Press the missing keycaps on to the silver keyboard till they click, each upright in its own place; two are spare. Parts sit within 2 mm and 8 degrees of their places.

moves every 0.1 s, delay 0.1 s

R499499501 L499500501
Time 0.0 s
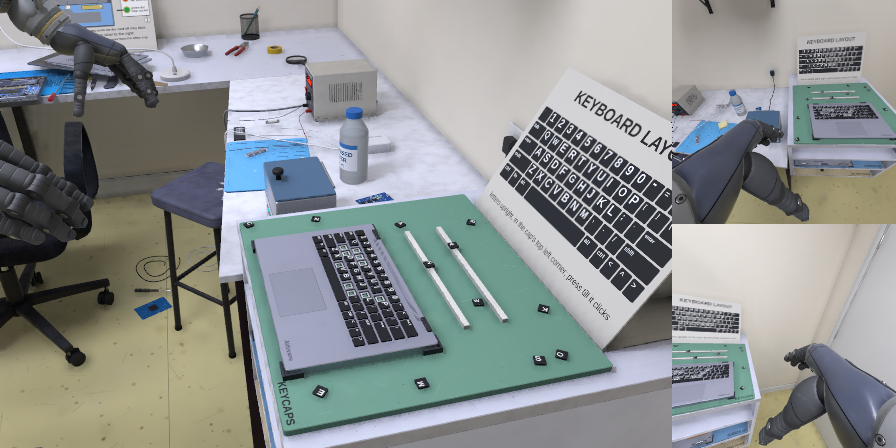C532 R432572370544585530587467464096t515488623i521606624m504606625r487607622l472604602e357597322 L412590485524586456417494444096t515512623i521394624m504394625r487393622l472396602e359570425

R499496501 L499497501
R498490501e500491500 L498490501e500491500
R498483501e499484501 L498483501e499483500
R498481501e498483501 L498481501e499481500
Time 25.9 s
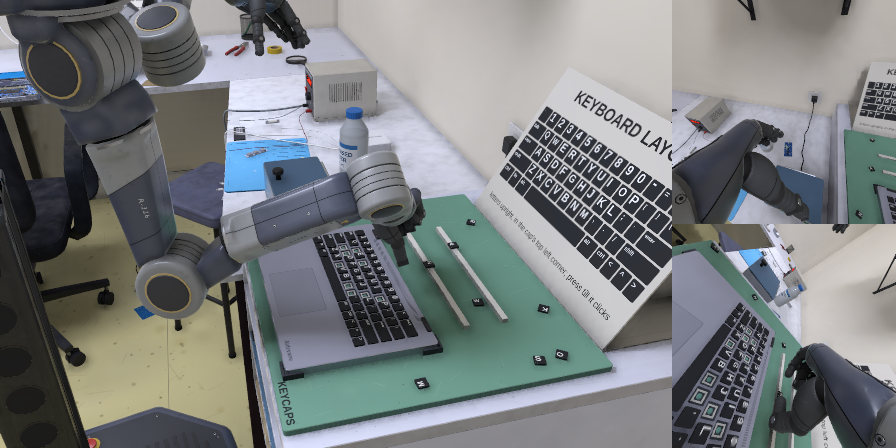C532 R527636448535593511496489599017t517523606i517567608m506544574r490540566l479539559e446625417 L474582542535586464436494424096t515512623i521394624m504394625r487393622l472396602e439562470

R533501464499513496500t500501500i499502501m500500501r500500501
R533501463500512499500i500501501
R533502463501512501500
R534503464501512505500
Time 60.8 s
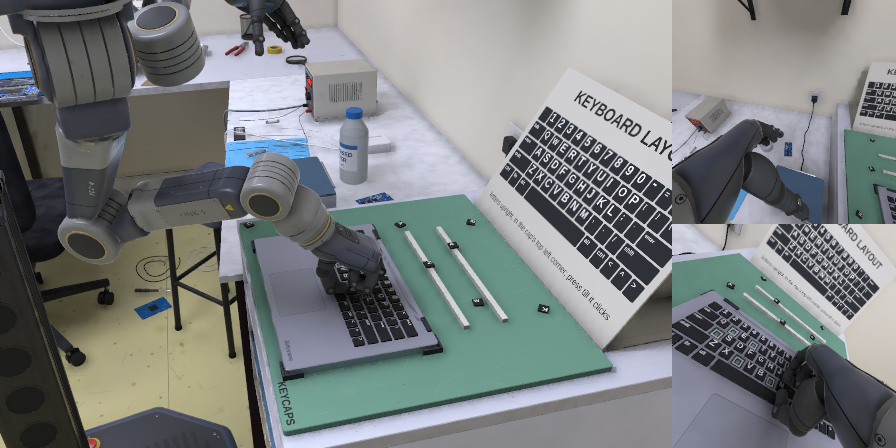C532 R506647435501600500597499522005t518532607i518560608m506544565r491542558l478541552e411622445 L474582542535586464436494424096t515512623i521394624m504394625r487393622l472396602e439562470

R505485501501500495500t498484502i498518500m500500506r499499504
R511482504502500490500t496484509i497523512m500500506l501498503
R516483505503500485500t498483515i498517516m500500506l501498503e496496510
R515486505504500485500t499488513r500500502l501499503e495495512
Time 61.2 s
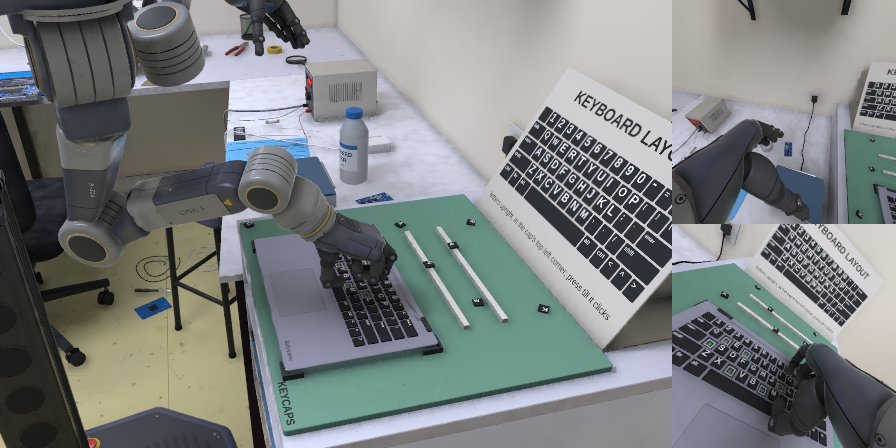C532 R509642436509600502597491522029t516517610i516578612m506544570r490540561l478540554e411623444 L474582542535586464436494424096t515512623i521394624m504394625r487393622l472396602e439562470

R512491503503500488500i500504505r500500502l500499502e495496508
R506500502m500500501r500500502l500500502
R501508501t500499501r500500502l500500502
R499510500r500500502
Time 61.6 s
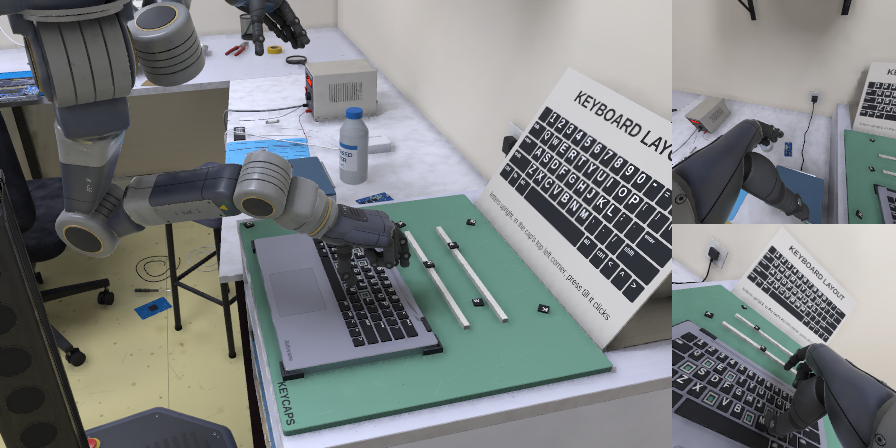C532 R515638438525597506594474522046t515505623i515589624m506543574r490540563l479538557e409621448 L474582542535586464436494424096t515512623i521394624m504394625r487393622l472396602e439562470

R499509500r500500502
R499512500t500499500l500500501
R500516500t500498500
Rt500496500
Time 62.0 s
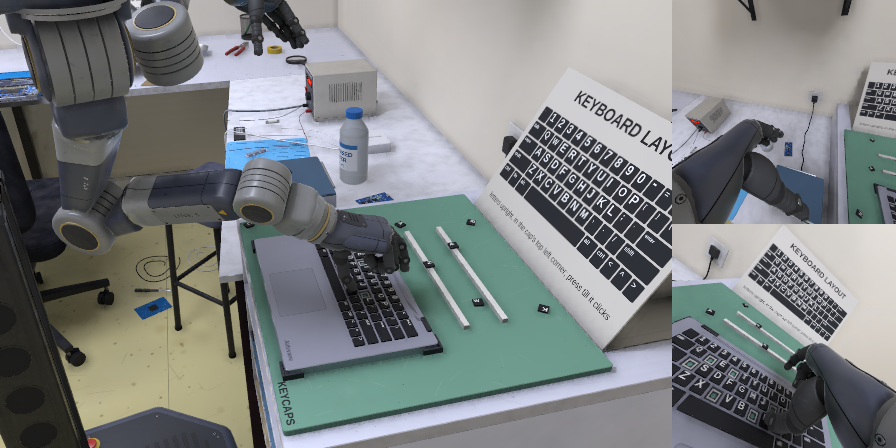C532 R515640438525597506594474521045t515506624i515590624m506543574r490540566l479539559e409620448 L473582542535586464435494424096t515512623i521394624m504394625r487393622l472396602e439562470

R501515500
Rt500493501
hold
R502512501t500495499i500497495
